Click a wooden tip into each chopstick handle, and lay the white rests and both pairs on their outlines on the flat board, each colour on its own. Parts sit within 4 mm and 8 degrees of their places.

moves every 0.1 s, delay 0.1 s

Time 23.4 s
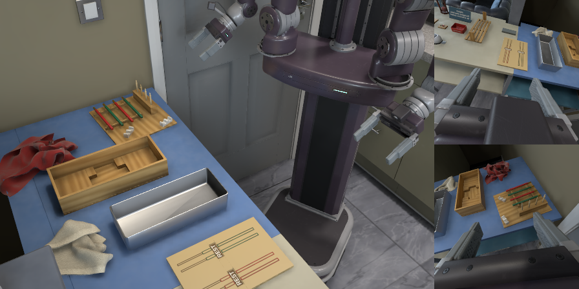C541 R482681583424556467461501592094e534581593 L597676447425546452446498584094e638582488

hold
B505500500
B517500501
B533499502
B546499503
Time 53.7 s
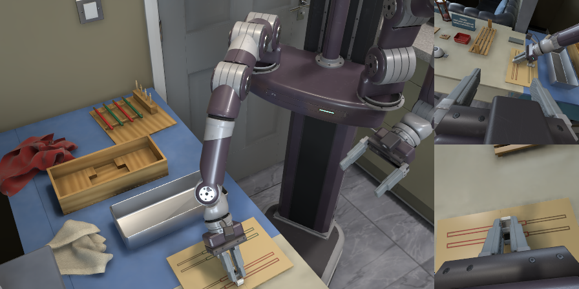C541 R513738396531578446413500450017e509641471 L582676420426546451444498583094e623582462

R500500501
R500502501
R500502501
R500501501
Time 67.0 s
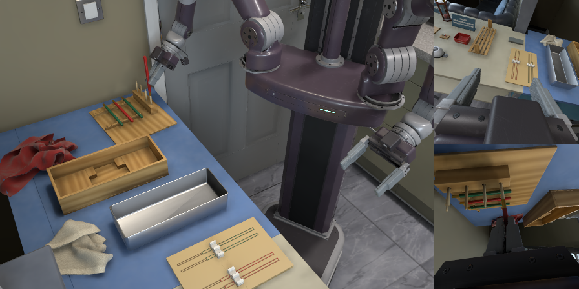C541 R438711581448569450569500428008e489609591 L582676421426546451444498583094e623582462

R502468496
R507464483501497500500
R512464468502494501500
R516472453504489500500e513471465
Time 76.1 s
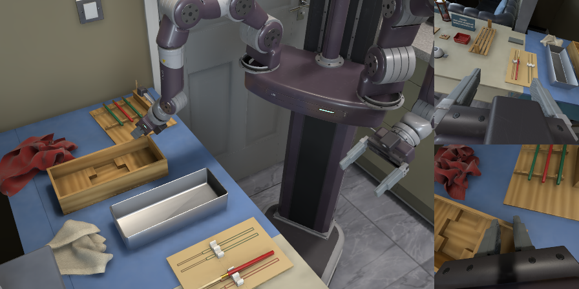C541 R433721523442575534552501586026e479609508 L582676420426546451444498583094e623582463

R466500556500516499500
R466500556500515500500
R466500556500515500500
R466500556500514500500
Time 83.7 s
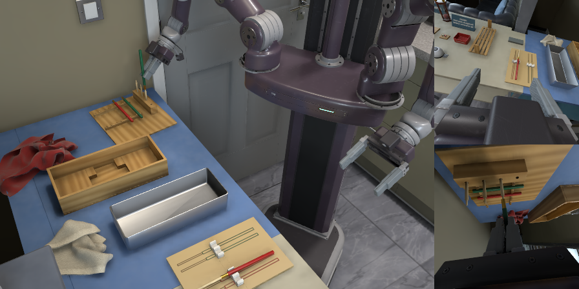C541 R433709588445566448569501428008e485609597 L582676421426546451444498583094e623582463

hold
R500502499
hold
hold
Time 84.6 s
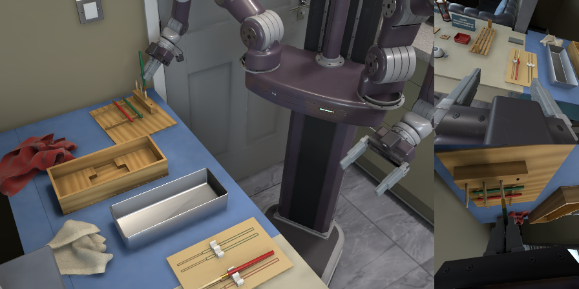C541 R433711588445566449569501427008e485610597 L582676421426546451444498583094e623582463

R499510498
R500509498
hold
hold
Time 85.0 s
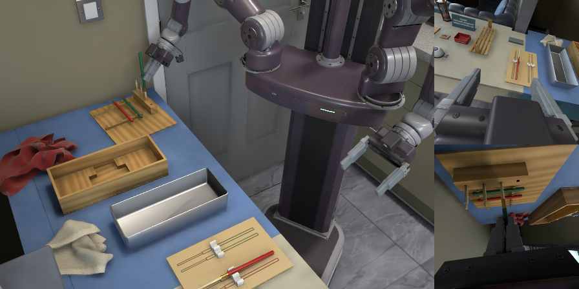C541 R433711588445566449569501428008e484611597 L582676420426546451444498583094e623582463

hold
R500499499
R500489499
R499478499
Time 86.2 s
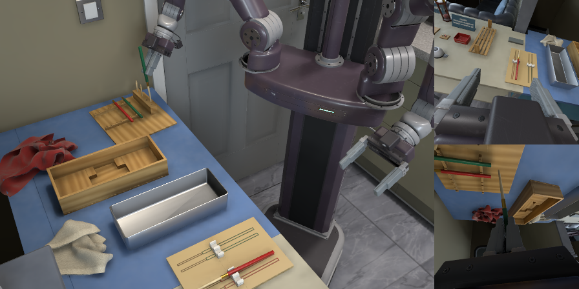C541 R440691561461577449584506446008e489586576 L582676421426546451444498583094e623582463

R522496442514476500500
R523498443515474502500
R524499445515472503500e511489457
R524500446514471504500 Le501501498
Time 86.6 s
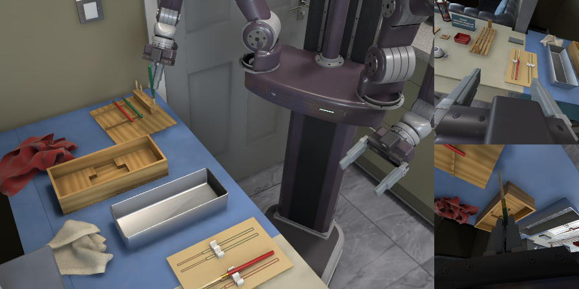C541 R449690537477587456597516480008e491578558 L582676421426546451444498583094e623582463

R524500448513471505500
R525501449512470507500
R526502451512469508500
R527502452512469509500
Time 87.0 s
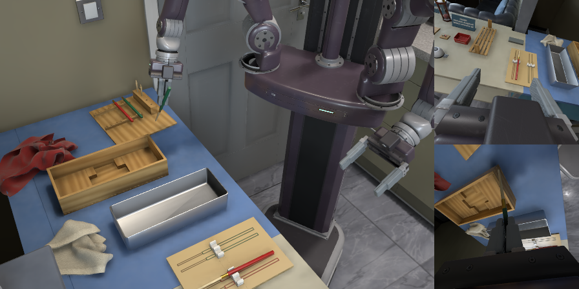C541 R461691513486594468592524531008e498574537 L582676420426547451444498583094e623582462

R527503453511469509500
R526504453510469510500
R526504454510468511500
R526505454509468513500
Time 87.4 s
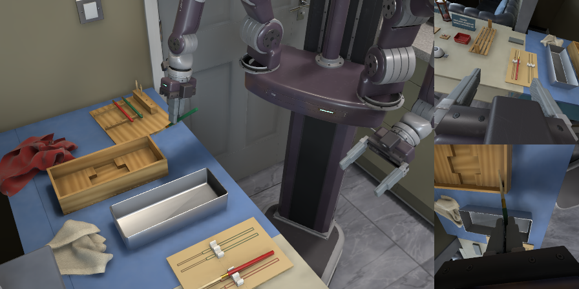C541 R470692495485596477569527567008e502573527 L582676420426547451444498583094e623582462

R525505453508469514500
R525505451507470514500
R525506450507471515500
R524508449507472516500
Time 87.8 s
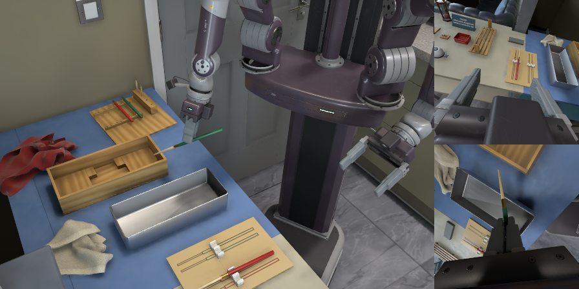C541 R481695476475595481528526592008e509576511 L582676420426547451444498583094e623582462

R523509448506473518500
R523510446505475519500
R523512445503476519500
R522516444502478519500
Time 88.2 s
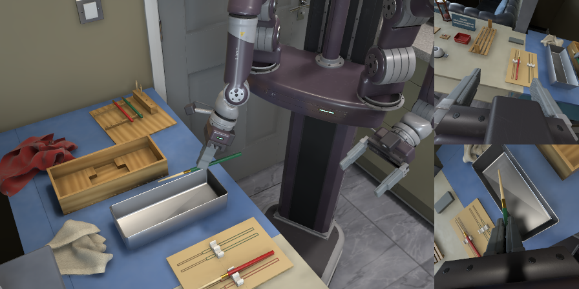C541 R490700454458588478486518597008e520583494 L582676420426547451444498583094e623582462

R520520445501481519500
R519527448500484518500
R517535453499487516500
R512546466500490512500
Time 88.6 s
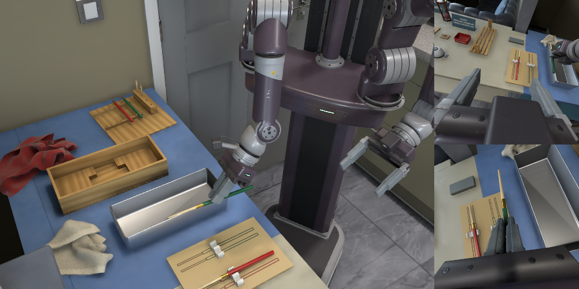C541 R499710431444576467459508591008e531599479 L582676420426547451444498583094e623582462

R506553481502494508500
R502548494502497504500
R501535500502498501500
R501519502
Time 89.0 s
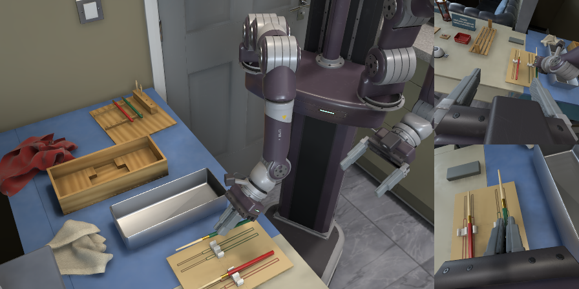C541 R501729424438571465452501588008e536622468 L582676420426547451444498583094e623582463

hold
hold
hold
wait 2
R498500501
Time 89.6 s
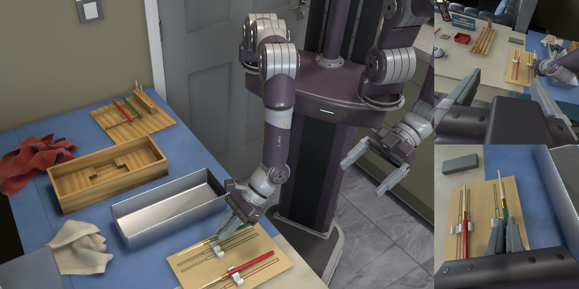C541 R501733424439571465451500587008e536626467 L582676420426546451444498583094e623582462

hold
R499499502
hold
hold
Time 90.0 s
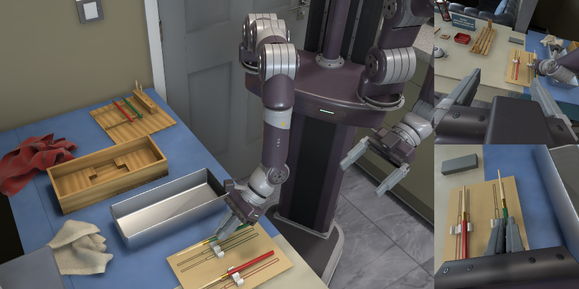C541 R501733424439571465451500587008e536626467 L582676420426546451444498583094e623582462

R499505500
R499510500
R499511500
R500508500
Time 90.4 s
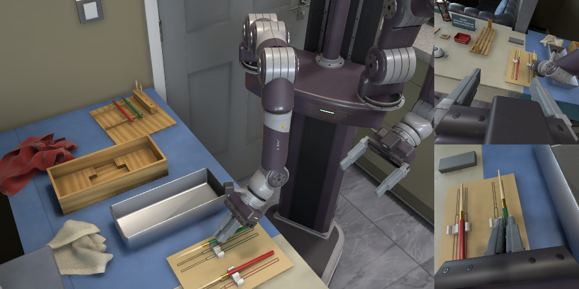C541 R501736424439571466451500587008e536628467 L582676420426546451444498583094e623582462

R500506501
R500504502
R500503501
R500502501
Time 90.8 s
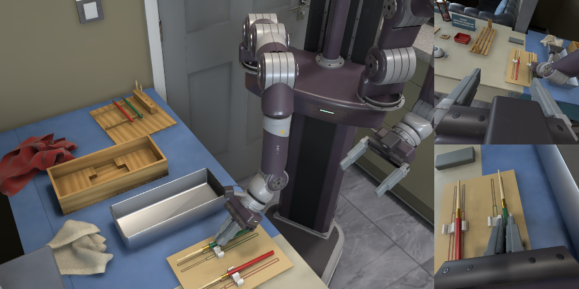C541 R501738423439571465451500587008e536632466 L582676420426546451444498583094e623582462

hold
hold
hold
R499500502500500501510
R499500501500500501505
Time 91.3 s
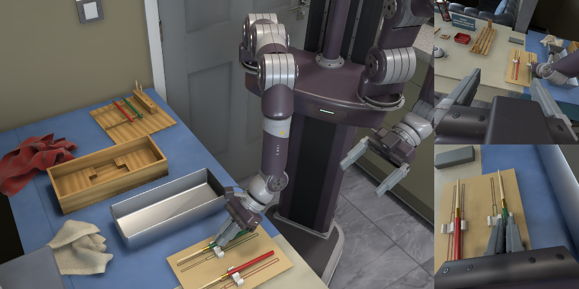C541 R501739423439571465451500587013e536632466 L582676420426546451444498583094e623582462

R500499501
hold
R500495502
R500489502
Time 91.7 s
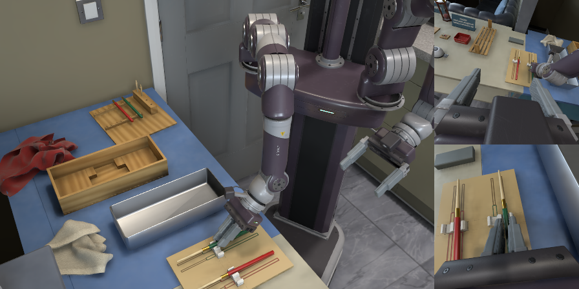C541 R501739423438571465451500587013e536632466 L582676420426546451444498583094e623582462

R499481502
R499474502
R491472514500502499513
R479475533500505499500
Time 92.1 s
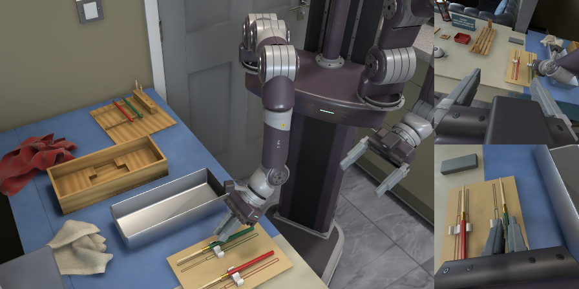C541 R500730424439571465451500587014e535622468 L582676420426546451444498583094e623582462

R469481549500509500500
R465487556500512500500
R464492559500515500500
R464495560500517499500
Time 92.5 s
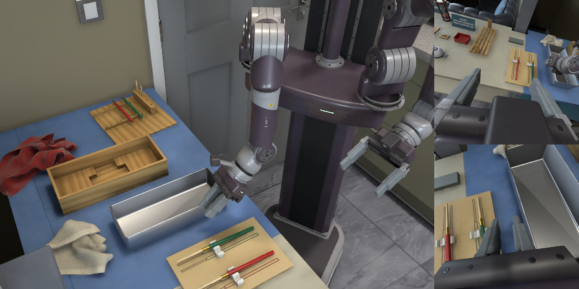C541 R490724441436571472460501592026e528614472 L582676420426546451444498583094e623582462

R464496560500518499500
R464496560501518500500
R464497560501518500500
R465498560500518500500
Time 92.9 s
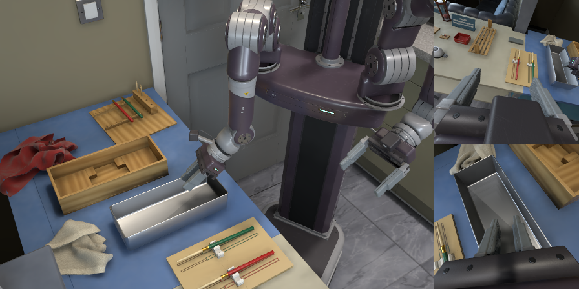C541 R475722465432572488484501599026e516611476 L582676420426546451444498583094e623582462

R465498560500518500500
R465498560500518500500
R466499560500518500500
R466499560500518500500
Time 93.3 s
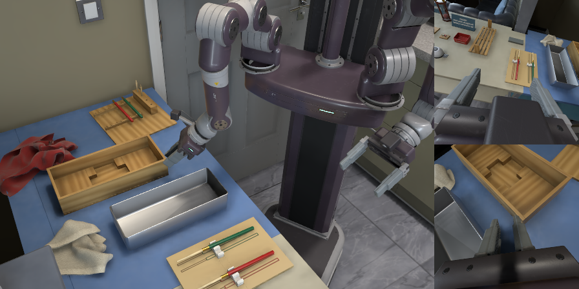C541 R460721490432573505509502600026e499610485 L582676420426546451444498583094e623582462

R466499560500518499500
R466499560500518499500
R467499559501518500500
R467499559501518500500
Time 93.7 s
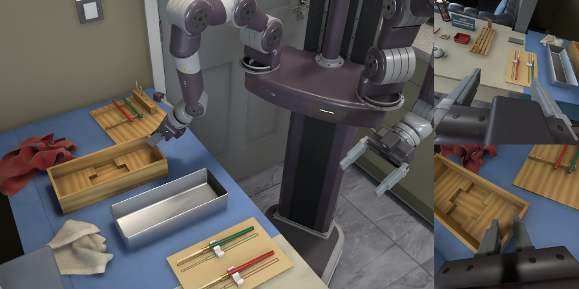C541 R446721514437575521533502594026e482609501 L582676420426546451444498583094e623582462

R467499559500518500500
R467499559500518500500
R467499559501518500500
R468500559501518500500
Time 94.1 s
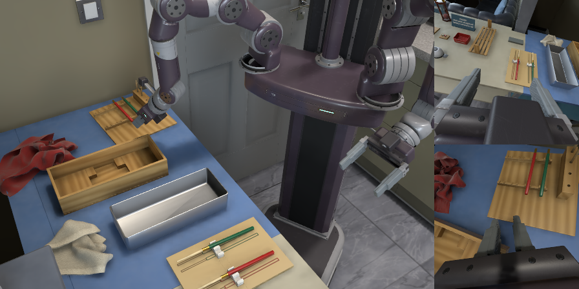C541 R432721538445575536556501583026e470609519 L582676420426546451444498583094e623582462

R468500558500517500500
R467500558500516500500
R468501557500514500500
R469503555500511500500
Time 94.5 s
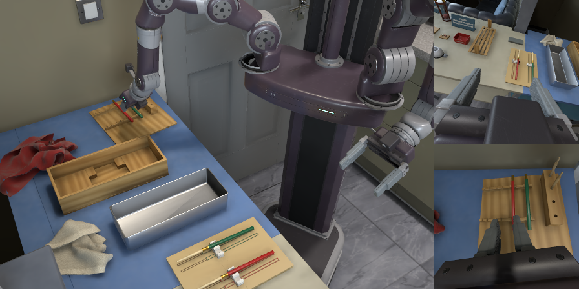C541 R418721563456576548574500567026e463611536 L582676420426546451444498583094e623582462

R473507546500507500500
R481512533
R490512519501501501500
hold
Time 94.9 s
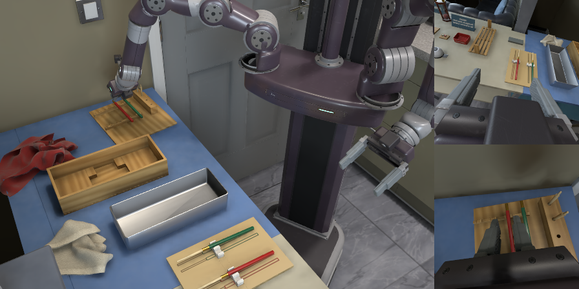C541 R407725581462576552581500558026e459618549 L582676421426546451444498583094e623582462

R499500501
hold
hold
R501506500
